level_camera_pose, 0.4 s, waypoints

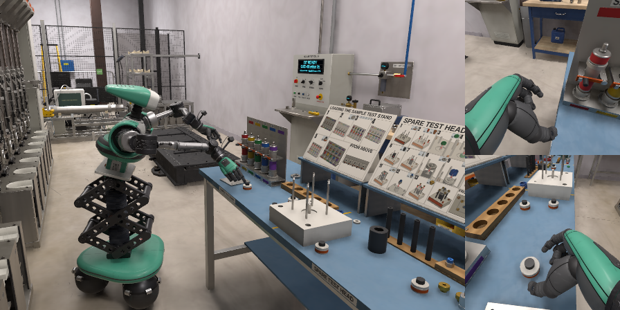R 47 555 1682, 54 82 19, 33 0 -94, 41, tips 15 8 124, 15 85 126, 7 43 74, -10 40 66, -21 39 59. L -94 466 2125, 49 82 -31, -54 0 -84, 41, tips 15 -8 124, 15 -85 126, 6 -43 74, -10 -40 66, -21 -39 59. Base. Camera 1407, 0 25 97, 100 0 0
R512639671554582519533500406041t500500500i500500500m500500500r500500500l500500500 L476617781549582469446500416041t500500500i500500500m500500500r500500500l500500500 B500500500

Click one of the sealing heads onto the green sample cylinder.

R517647672555582519533500406041m500501500r500500499l500501500 L477617781549582469446500416041t501499500i500499500
